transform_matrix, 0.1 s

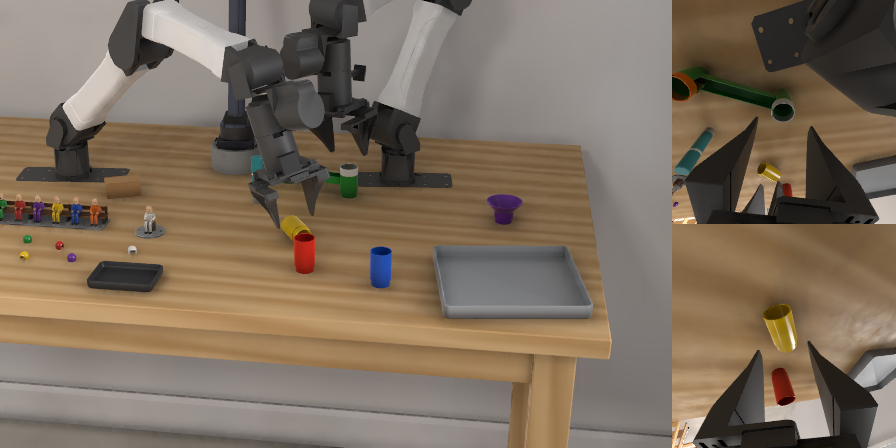R 338 129 48, 14 30 -94, -40 89 22, 56. L 138 212 91, 9 4 -100, 42 90 7, 61. Camera 1974 258 768, -91 -3 -41, -4 100 0
right matrix: -0.906 -0.399 0.141 0.338 -0.346 0.890 0.299 0.129 -0.244 0.222 -0.944 0.048; gripper: 0.056
left matrix: -0.901 0.424 0.093 0.138 0.428 0.903 0.037 0.212 -0.068 0.073 -0.995 0.091; gripper: 0.061

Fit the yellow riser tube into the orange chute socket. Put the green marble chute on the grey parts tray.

right matrix: -0.910 -0.402 0.104 0.333 -0.360 0.889 0.283 0.125 -0.206 0.221 -0.953 0.032
left matrix: -0.893 0.449 0.023 0.141 0.449 0.892 0.050 0.213 0.002 0.055 -0.998 0.077; gripper: 0.056
